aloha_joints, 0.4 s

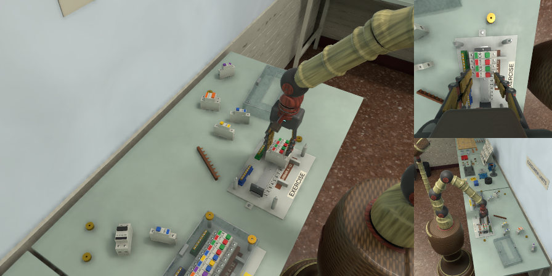R joints 23 -4 32 114 0 37 79, 416 -162 101, 1 -1 -100, -98 21 -1, 58. Torso joints 246. Base. Camera 390 632 975, 23 -63 -74, -94 -34 0
[0.398, -0.066, 0.567, 1.990, -0.002, 0.639, 1.384, 0.44, 0.246, 0.000, 0.000, 0.000]

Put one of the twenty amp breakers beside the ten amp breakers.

[0.451, 0.068, 0.492, 1.792, -0.003, 0.782, 1.199, 0.47, 0.246, 0.000, 0.000, 0.000]
